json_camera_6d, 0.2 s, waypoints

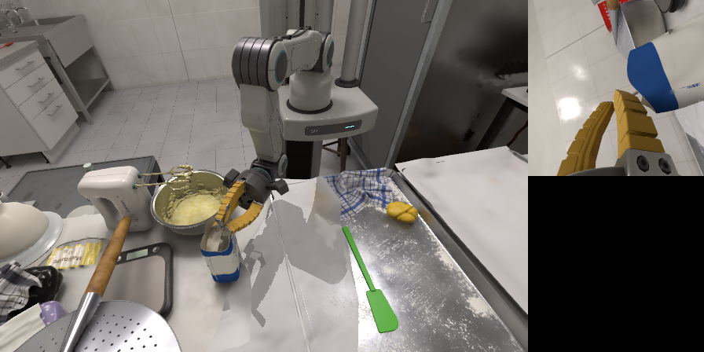R -84 102 516, -44 56 -70, 17 82 55, 5. Camera 600, -6 -74 -67
{"arm": {"position": [-0.084, 0.102, 0.516], "rotation": [-0.883, -0.125, 0.452, 0.167, 0.817, 0.551], "gripper": 0.005}}

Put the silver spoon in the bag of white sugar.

{"arm": {"position": [-0.084, 0.101, 0.516], "rotation": [-0.883, -0.123, 0.454, 0.169, 0.818, 0.550], "gripper": 0.020}}
